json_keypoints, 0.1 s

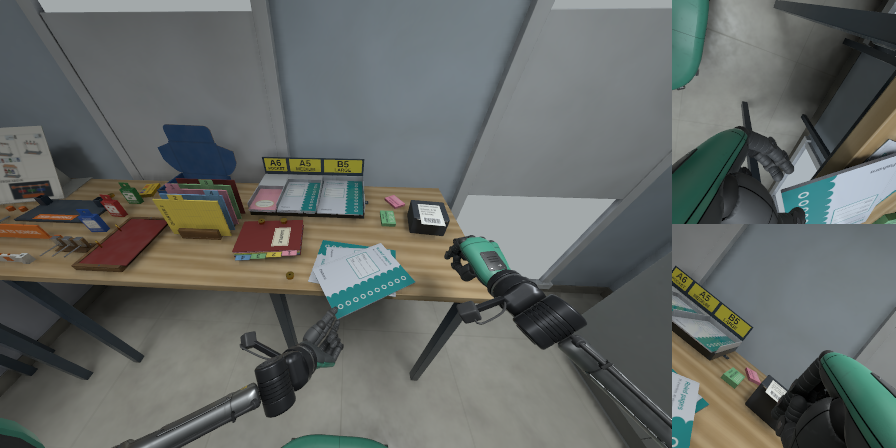R 476 -248 996, 62 10 -78, 77 13 63, 0, tips 21 44 80, 18 48 124, 6 44 75, -10 40 66, -22 39 60. L 378 26 864, 87 -50 -5, 4 -2 100, 35, tips 15 -21 124, 24 -71 125, 6 -71 125, -10 -40 66, -21 -39 60. Base. Head 3 38. Camera 105 4 1404, 76 4 -65, 5 -100 0
{"right": {"points": [401.7, -259.8, 1089.6, 468.5, -249.2, 989.9, 483.8, -246.5, 1002.5], "thumb": [21.0, 44.3, 80.5], "index": [17.5, 47.6, 124.5], "middle": [5.9, 43.8, 74.5], "ring": [-10.3, 40.2, 66.3], "little": [-22.0, 38.9, 59.9]}, "left": {"points": [273.8, 85.9, 869.9, 378.9, 25.5, 891.8, 376.6, 26.7, 836.7], "thumb": [15.4, -21.2, 124.0], "index": [23.5, -71.2, 125.2], "middle": [6.5, -71.4, 125.0], "ring": [-9.6, -40.1, 66.2], "little": [-21.4, -39.3, 59.6]}, "base": [0.0, 0.0, 0.000], "head": [0.052, 0.663]}

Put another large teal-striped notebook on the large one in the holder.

{"right": {"points": [401.6, -259.9, 1089.6, 468.4, -249.3, 990.0, 483.7, -246.6, 1002.6], "thumb": [21.2, 43.7, 80.7], "index": [17.5, 47.5, 124.8], "middle": [6.0, 43.7, 74.4], "ring": [-10.3, 40.2, 66.2], "little": [-21.9, 38.9, 59.9]}, "left": {"points": [293.5, 74.9, 868.9, 398.4, 14.5, 887.2, 396.3, 15.6, 838.7], "thumb": [15.4, -24.2, 124.0], "index": [23.5, -67.2, 125.2], "middle": [6.5, -66.4, 125.0], "ring": [-9.7, -40.1, 66.3], "little": [-21.2, -39.3, 59.7]}, "base": [-0.1, 0.0, 0.000], "head": [0.055, 0.662]}
